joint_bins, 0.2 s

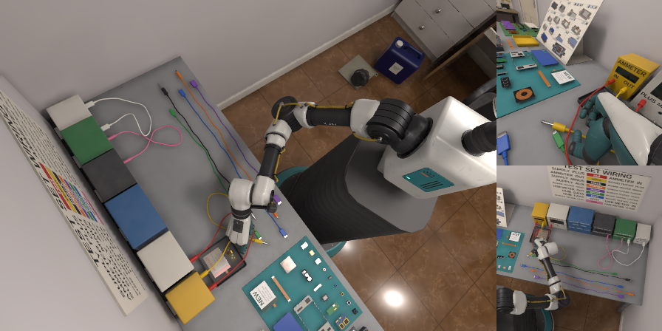R joints -5 44 111 65 -59 6, 418 -298 29, -9 41 -91, 98 21 0, 13, tips 17 27 106, 17 67 108, 7 44 74, -10 40 66, -22 40 59. Torso joints 335. Base. Camera 591 -435 1118, -35 0 -94, -51 84 18

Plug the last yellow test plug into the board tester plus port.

128 127 127 130 127 123 33 128 128 128 128 128 128 128 128 128 128 128 128 128 128 128 128 128 128 128
